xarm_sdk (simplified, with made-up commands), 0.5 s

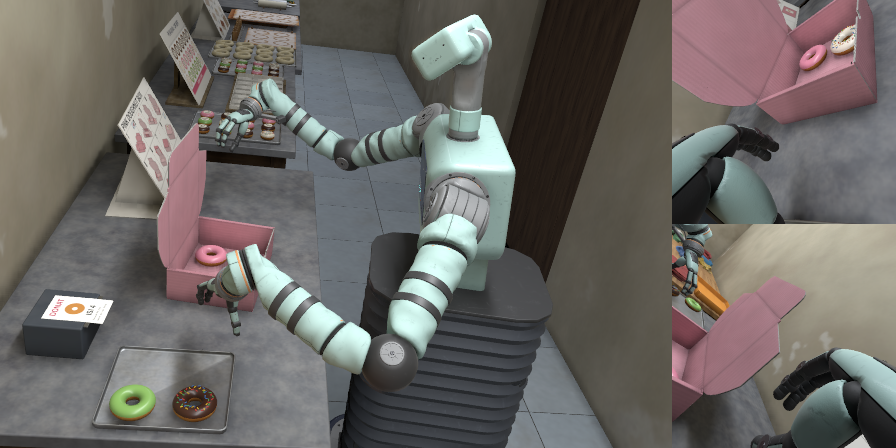R 597 -291 1016, 23 44 -87, 40 77 50, 35, tips 13 16 104, 18 63 105, 4 63 105. L 470 284 895, 1 -4 -100, -72 70 -4, 81, tips 13 18 99, 17 -96 100, 3 -97 101. Base. Camera 255 1302 1676, 1 -88 -47, -99 -8 13
right.set_servo_cartesian([596.9, -291.2, 1015.8, 150.0, 0.1, 152.2])
right.set_gripper_position(365)
right.move_thumb(12.6, 15.7, 104.4)
right.move_index(17.8, 63.0, 105.1)
right.move_middle(3.5, 62.7, 104.9)
left.set_servo_cartesian([469.8, 283.7, 895.1, -177.9, -1.5, -134.4])
left.set_gripper_position(850)
left.move_thumb(12.5, 17.9, 99.1)
left.move_index(17.3, -96.4, 99.7)
left.move_middle(3.1, -97.0, 101.0)
base.move(0.0, 0.0, 0.0)

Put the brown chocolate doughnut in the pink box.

right.set_servo_cartesian([596.9, -291.2, 1015.9, 150.0, 0.1, 152.2])
right.set_gripper_position(367)
right.move_thumb(12.7, 15.4, 104.4)
right.move_index(17.7, 62.7, 105.4)
right.move_middle(3.6, 62.8, 104.9)
left.set_servo_cartesian([470.1, 414.0, 879.5, -179.2, -0.3, -128.1])
left.move_thumb(12.5, 17.9, 99.0)
left.move_middle(3.2, -96.6, 100.9)
base.move(0.0, 0.1, 0.0)
